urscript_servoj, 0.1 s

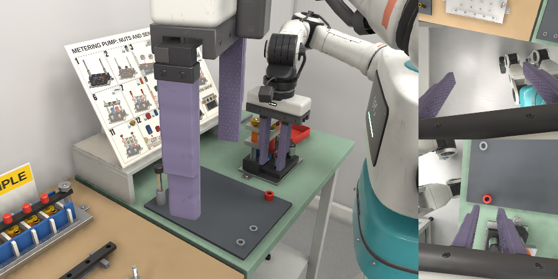R joints 100 39 -86 128 -78 93 19, 319 -121 111, 0 -1 -100, 95 -32 0, 33. L joints 162 55 -121 97 -47 115 -139, 330 320 366, 0 0 -100, 0 -100 0, 128. Torso joints 330. Base. Camera 240 609 549, 27 -84 -47, -95 -31 0
servoj([1.7475, 0.6735, -1.5078, 2.2381, -1.3560, 1.6278, 0.3303]) # right
rq_move(189) # right
servoj([2.8272, 0.9523, -2.1205, 1.7005, -0.8286, 2.0074, -2.4243]) # left
rq_move(0) # left
set_torso([0.330])
set_base([0.000, 0.000, 0.0000])

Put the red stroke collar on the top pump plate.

servoj([1.7138, 0.6649, -1.5583, 2.2571, -1.4232, 1.5771, 0.3490]) # right
servoj([2.8280, 0.9502, -2.1195, 1.6968, -0.8269, 2.0095, -2.4251]) # left
set_torso([0.329])
set_base([0.000, 0.000, -0.0002])
